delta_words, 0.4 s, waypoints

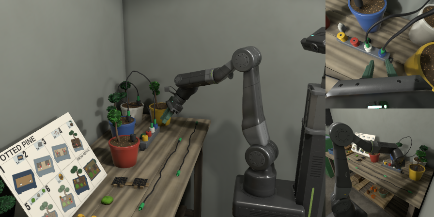R -3 611 1650, -60 80 -4, -19 -10 98, 33. Base. Camera 692, 0 32 95, 100 1 0

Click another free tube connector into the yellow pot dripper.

R right 31 down 2 near 28 tipaway 15 ccw 13 tipright 17 open 7 B500500500
